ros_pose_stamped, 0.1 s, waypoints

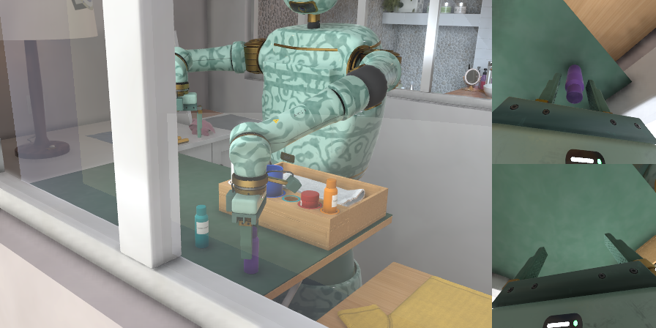R 404 -208 150, 0 0 -100, -82 57 0, 110. L 598 352 56, -1 0 -100, 79 62 -1, 49. Base. Camera 1199 1058 517, -61 -73 -30, -77 64 1
right_pose: {position: {x: 0.4040, y: -0.2085, z: 0.1501}, orientation: {x: 0.466, y: -0.885, z: -0.002, w: 0.001}}
right_gripper: {position: 0.1098}
left_pose: {position: {x: 0.5976, y: 0.3518, z: 0.0561}, orientation: {x: -0.438, y: -0.899, z: 0.003, w: 0.004}}
left_gripper: {position: 0.0487}
base: {forward: 0.0000, left: 0.0000, turn_left: 0.000}

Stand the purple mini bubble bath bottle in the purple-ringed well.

right_pose: {position: {x: 0.4032, y: -0.2081, z: 0.1495}, orientation: {x: 0.466, y: -0.885, z: -0.002, w: 0.000}}
right_gripper: {position: 0.1097}
left_pose: {position: {x: 0.5973, y: 0.3519, z: 0.0536}, orientation: {x: -0.444, y: -0.896, z: 0.005, w: 0.003}}
base: {forward: -0.0003, left: 0.0000, turn_left: 0.000}
